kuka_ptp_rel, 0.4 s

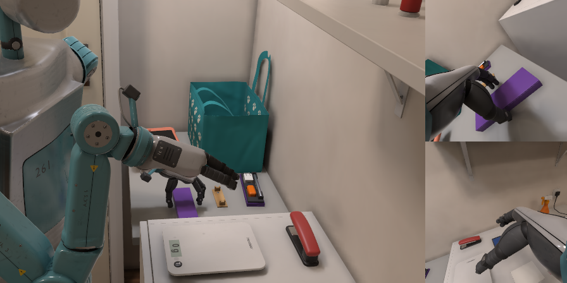R joints 46 2 -20 139 19 -111 73, 470 -46 1097, 24 72 -65, 96 -29 4, 96, tips 15 -12 123, 21 106 124, 4 106 125. L joints -26 15 15 128 3 -55 26, 333 383 729, 10 5 -99, -91 -40 -11, 70, tips 15 -4 125, 24 -89 126, 6 -89 126. Torso joints 268. Base. Camera 618 -782 1530, -16 88 -44, 98 21 7

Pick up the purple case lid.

R: PTP_REL {A1 0.01, A2 -0.01, A3 -0.03, A4 -0.05, A5 -0.03, A6 0.02, A7 0.00}
L: PTP_REL {A1 0.20, A2 -0.08, A3 -0.17, A4 -1.44, A5 0.23, A6 1.18, A7 -0.04}
L: GRIP(67.9)
L: SET_thumb({thumb_x 0.9, thumb_y -0.9, thumb_z 0.0})
L: SET_index({index_x 0.0, index_y 1.2, index_z 0.0})
L: SET_middle({middle_x 0.0, middle_y 3.2, middle_z 0.0})
